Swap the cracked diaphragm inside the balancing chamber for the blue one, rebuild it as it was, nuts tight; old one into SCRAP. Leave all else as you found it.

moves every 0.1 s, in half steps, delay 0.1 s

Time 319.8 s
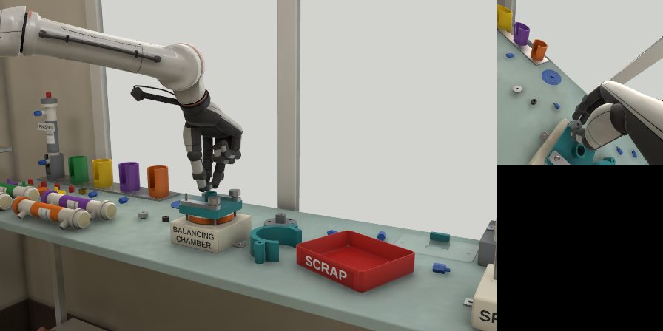C511 R478564532500600500540500592016t521547677i533584678m509585679r486557588l470556579e375487460

R502472504t500509498i500496499r500501496l500501497
R513472532500502500500r500501496l500501497
R524470567m500494498r499501496l500501497
R533484589500504500500t501510498i499495499r499501497l500501497
R535502595500504500500t501511497m500494497r499502498
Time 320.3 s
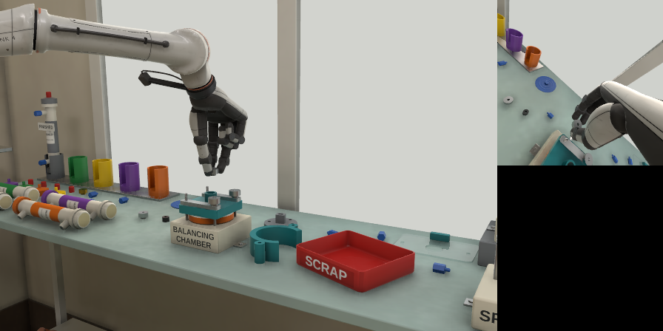C511 R483556544500600500542501591015t521547677i534583678m509585679r486558582l470558573e382491466

R532532583500504500500r500502498l500501499
R526556569502504498500
R517582542504504498500r500502499
R507596520504504498500
R502604504502504498500
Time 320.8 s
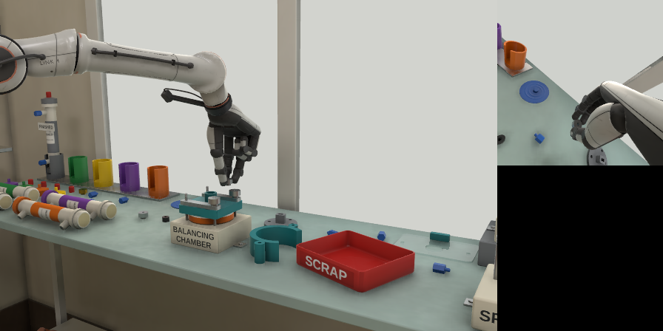C511 R489570560498600499545501590015t521548677i534583678m509585678r486560580l469559572e391498474

R498602498502504498500
R498572496
R498534496
R498510498
R498504498500500498500
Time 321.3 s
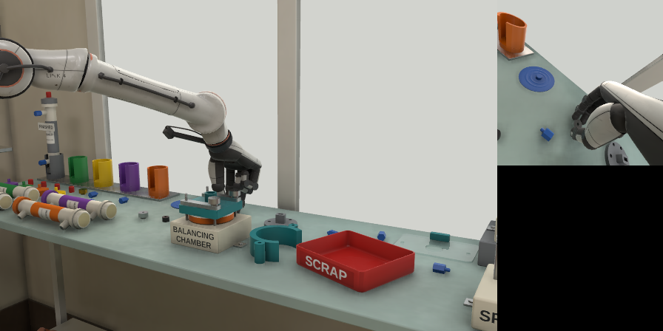C511 R490589560499600500546500589015t521548677i534583678m509585678r486561580l469559572e393499476

hold
R498498498
Rt500508498m500495499
Rt500503499i500498499m500498499
Rt500499500i500501500m500501500
Rt500499500i500502500
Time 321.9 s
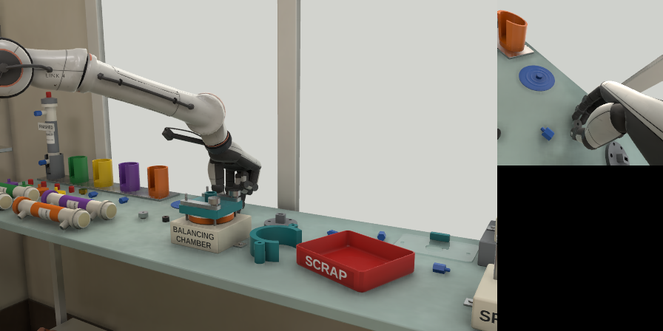C511 R490589560500600500546500589016t521547677i534583678m509585678r486561580l469559572e393499476

Rt500499500i500502500m500502500
Rt500498500i500502500m500502500
Rt500495500i500506500m500505500r500499501l500499501
Rt500492500i499510500m500509500r500499502l500498505
Rm500507500r500497509l500498504
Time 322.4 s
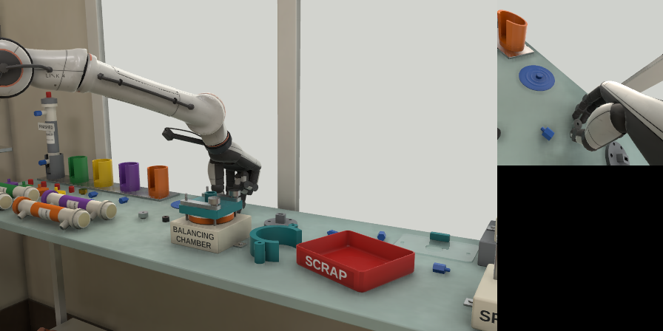C511 R490590560500600500546500589023t521544677i534587678m509589678r486561580l469559573e393499476

Ri500504500r500499506l501498508
Rr500499504
Rr500500503l501499506
R498492500500502500500l501500503
R498460500500512500500r500500503l501500502
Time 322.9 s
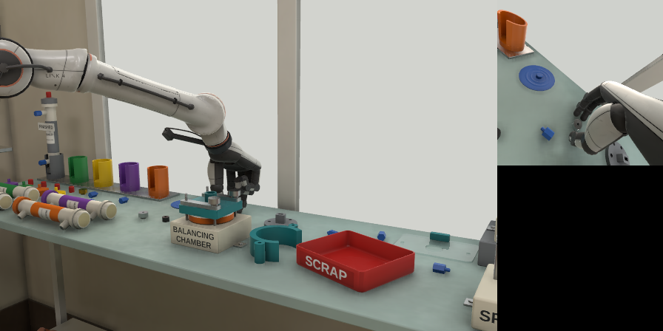C511 R490590560500600500546500589037t521538677i534595678m509596678r486558588l469556582e393499476

R498422500500526500500r500500503
R498400498500540498500l500500501
R498408496500550500500r500499502
R498416490500554500500
R501426482498556500500
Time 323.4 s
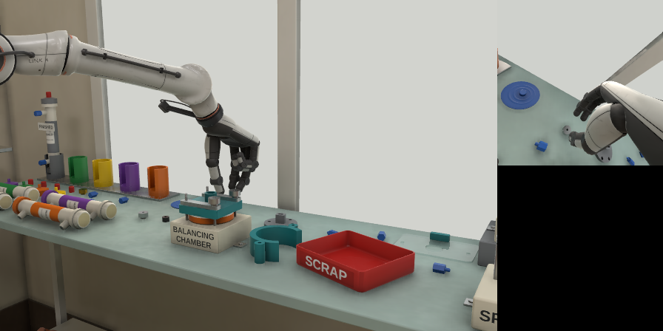C511 R490569559499600501573500568037t521537677i534595678m509596678r486557593l470556585e384493473

R503438466498558500500
R503452450498558500500
R506470432498558500500
R508484420496556500500
R511496410496558500500
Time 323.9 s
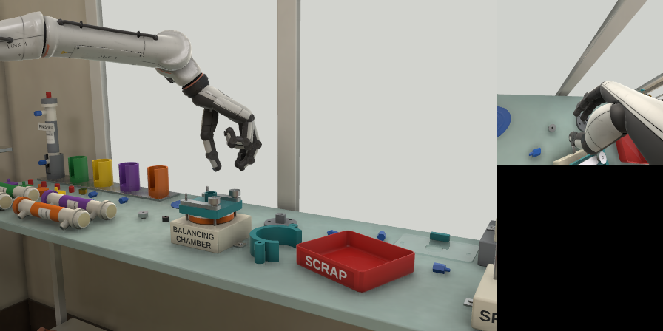C511 R491557547499600502598500521037t521537677i534595678m509596678r486557593l470556585e377490470

R511498406496558500500
R509502402496558500500
R509500406496556500500
R506500436496538502500
hold
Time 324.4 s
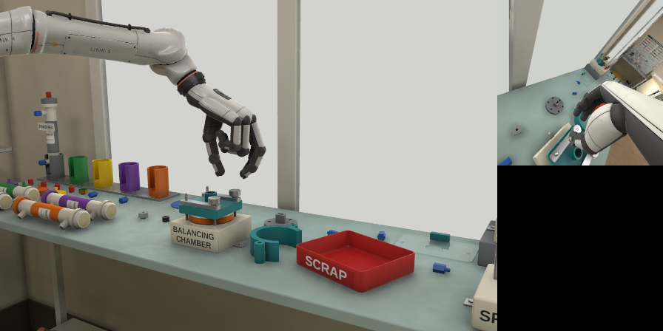C511 R494556523501600502595500469037t521537677i534595678m509596679r486557593l470556585e376489468

hold
R498502498
R498502498498500500500
R498516498
R498536498
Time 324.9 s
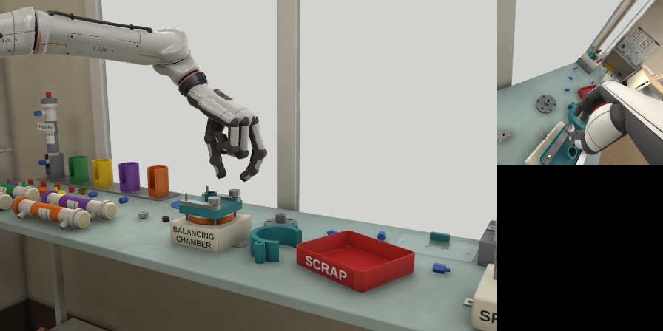C511 R494557521500600500594500466037t521537677i534595678m509596678r486557593l470556585e376489468

R498546496
R498540498
R498522498
R498508498
hold
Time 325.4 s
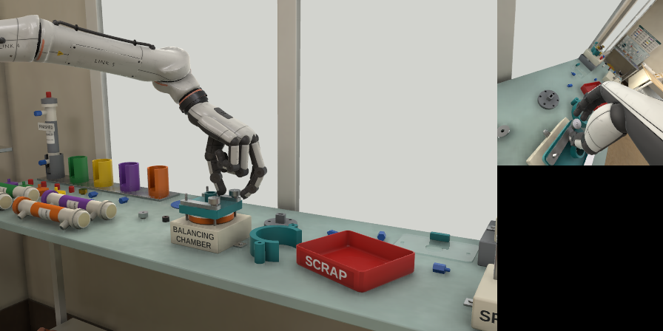C511 R494566521500600500594500467037t521537677i534595678m509596678r486557593l470556585e377489468

hold
Rt500506500i500495500m500494500
Ri500494500
Rt500506500i500494500m500494500
Rt500506500i500494500m500494500
Rt500506500i500494500m500494500
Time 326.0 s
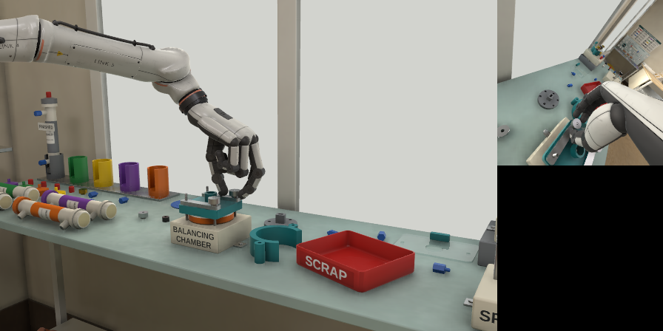C511 R494566521500600500594500466025t521543677i534589678m509589679r486557593l470556585e377489468

Rt500506499i500494499m500494499
Rt500502499i499499499m500494499
Rm500494499
Rt500504499i499497499m500499499
R498498500t501513497i499492499m500496498r500500498l500500498
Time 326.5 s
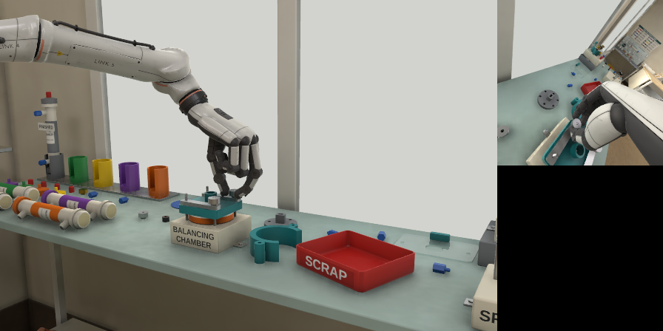C511 R494566521500600500594500466017t521546677i534587678m509581678r486557593l470556585e377489468

Rt502520494i499489497m500493496r500500496l501500496
Rr500500496l501501496
R500498500500488500500t502519494m499492496r500500496l501501496
R500498500500458500500i497489497r500500496l501501496
R500498500500432500500t502519494r500501496
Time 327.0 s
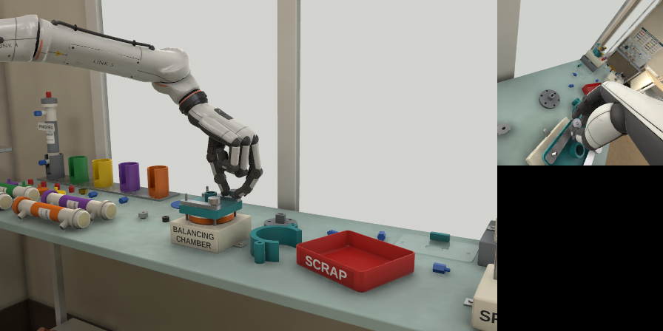C511 R494566521499600499598501480013t522548676i534585678m508581677r486557587l470557579e375488466

R498498498500432500500t502522493i497488496m500491496r499501496l500501497
R498498498502440498500t501524492i498486495m500490496r499501496l500501497
R498498498502446500500t501525492r499501496l500501497
R498498498502448500500l500501497
R498498500502450500500r500502498
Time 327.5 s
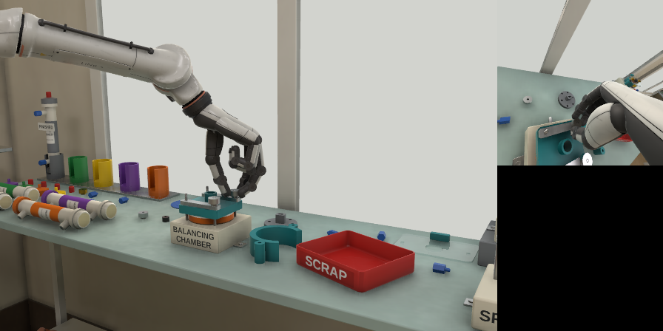C511 R494566521500600498593501536013t522549676i535585678m508581677r486558581l469558574e373487460

R498498500502448500500l500501498
R498498500502448500500
R498498500502446500500m500489495r499502499
R498498500502444502500
R498498500502442502500
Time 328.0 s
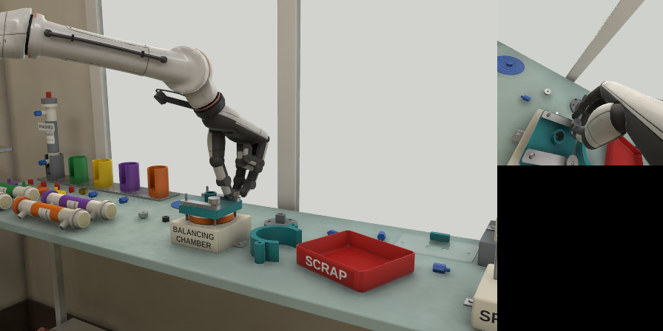C511 R494566521500600499564501577013t522549677i535585678m508581678r485561580l469559572e380489459

R498498500502442502500
R496498500502462502500
hold
hold
hold
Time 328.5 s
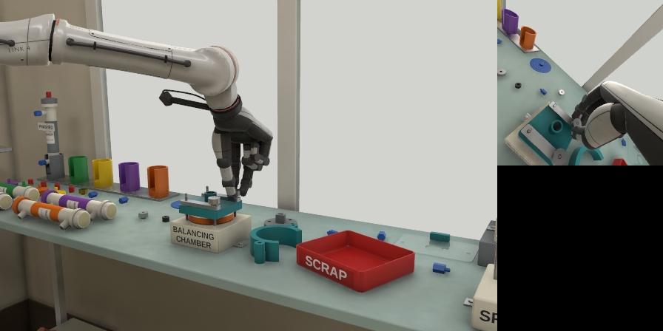C511 R495566521500600500540500592013t521549677i535585678m508581678r485561580l469560572e387492460

R498498500500500500500
hold
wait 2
R498498500500500500500
hold
hold
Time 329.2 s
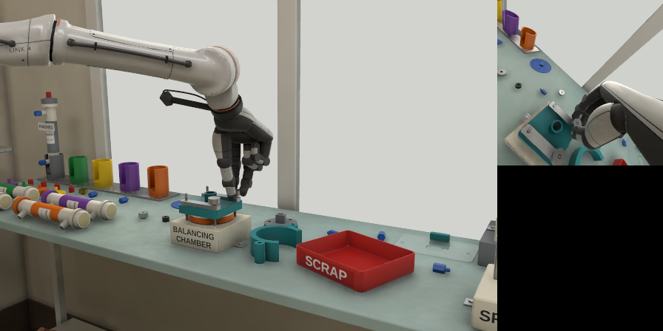C511 R495566521500600500540500592013t521548677i535585678m508581678r485561580l469560572e387492460

hold
Rt501518494i497490496m500492496
Rt500506498i499496499m500497499r501500500l499500500
Rt500499500i500501500m500501500
Rt500499500i500501500
Rt500499500i500502500m500502500
Rt500499500i500502500m500502500r499500500l501500500
Rt500495500i500505500m500507500r499499502l501499502
Rt500490500i499509500m500514500r500498506l502498505
Rt500492500i499507500m500511500r500498505l502497505
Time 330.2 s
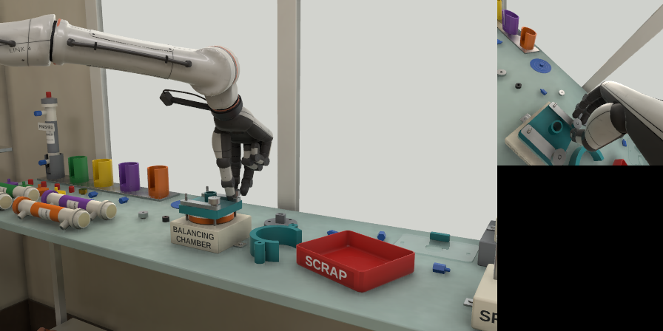C511 R495566521500600500540500592024t521543677i535590678m508588678r486560581l468559573e387492460

Rt500496500i499503500m501505500r500498509l501498508
hold
Rt500501500r500499506l501499505
R498498500r500500503l501500502
R500498508r500500502l501500502
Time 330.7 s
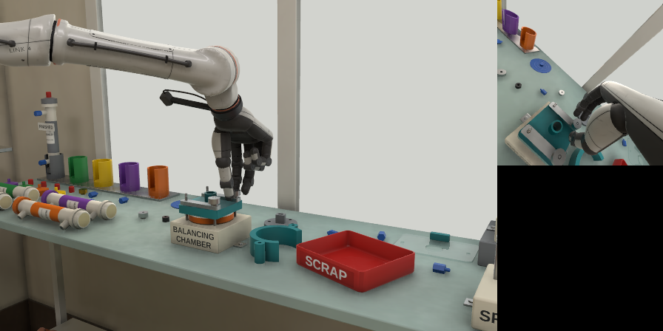C511 R495566521500600500540500592036t521538677i534595678m509596678r486557592l470555583e387492460

R505498518
R525498519
R542500517
R535500531
R513498550t500506499
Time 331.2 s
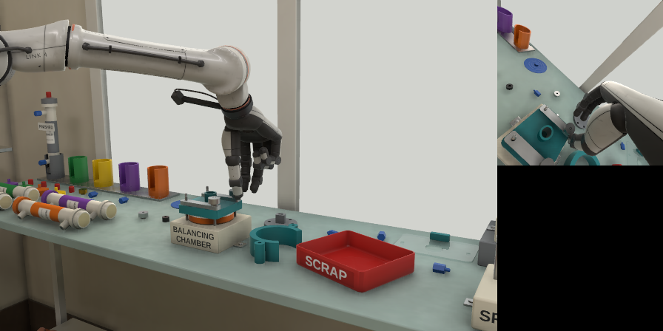C511 R502566526499600500540501592040t519534677i534595678m509596678r486557593l470556584e395497463

R479496547500502498500t502506499
R453496531t505506499
R444498498t508502500
R455500467t507497501
R485498448t503494501
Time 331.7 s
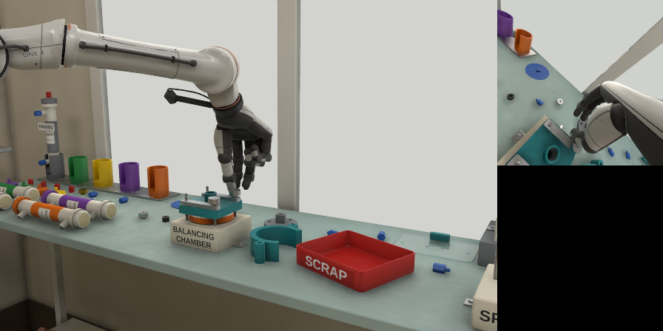C511 R493566531500600499540500591028t524546675i534595678m509596678r486558593l470556584e387493463

R515498448t501491502
R541500471t497493501
R552500497t493496501
R539500529t492503499
R515498548t494508499
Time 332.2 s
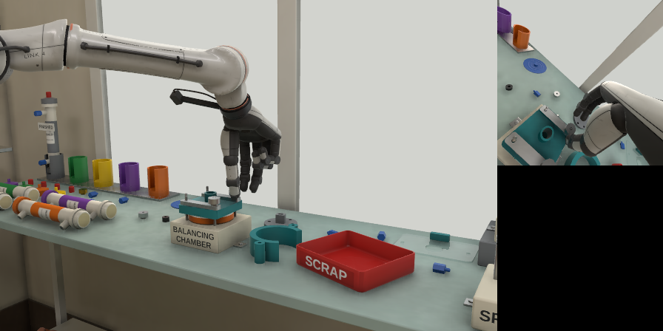C511 R502566526500600500541501591044t521529678i534595678m509596678r486558593l470556584e394496463

R479498547t498509498
R453498531t503509499
R444496500t508505500
R453498469t511498502
R485500448t507493502
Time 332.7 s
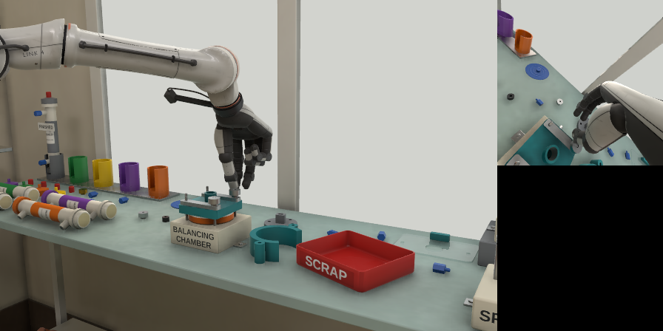C511 R494566532500600499540501592026t520547674i534595678m509596678r486558593l470556584e390494464

R516500446t503490502
R541500469t498490502
R552500497t493493501
R541500527t491501499
R515500548t493508498
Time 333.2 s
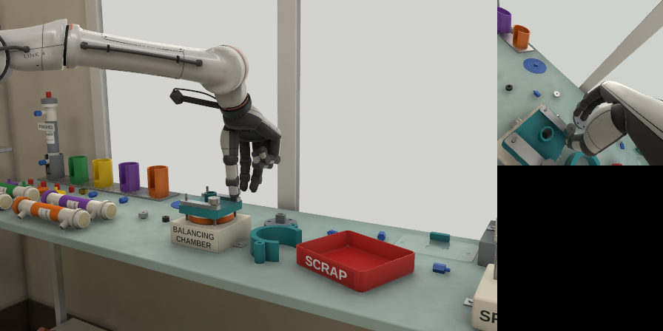C511 R502566526500600500541501591046t522528678i534595678m509596678r486557593l470556584e394496463

R479498549t497510498
R453496531t503510499
R444496500t509506500
R451500469t511498502
R483500448t508493502
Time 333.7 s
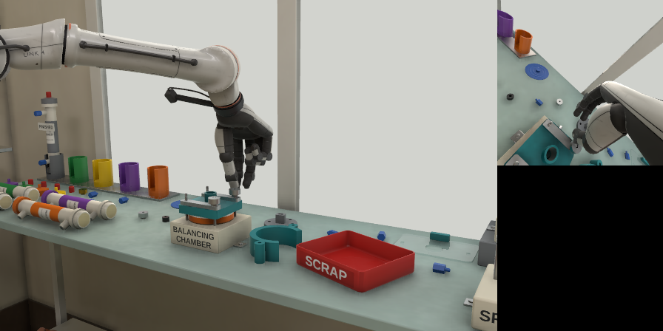C511 R494566532500600499540501592026t520547674i534595678m509596678r486558593l470556584e390494464

R516500446t503490503
R541500469t498491502
R552500497t493493501
R539500529t491501499
R515500550t493507499
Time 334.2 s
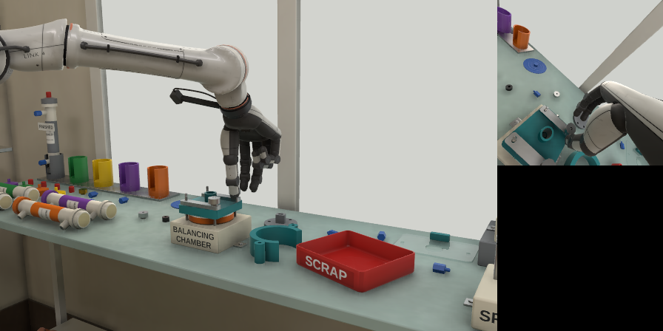C511 R501566525500600500541501591045t524529678i534595678m509596678r486557593l470556584e392495462

R479498547t498510499
R453496531t503510499
R444496500t509507500
R451500469t512499501
R483502448t509493502
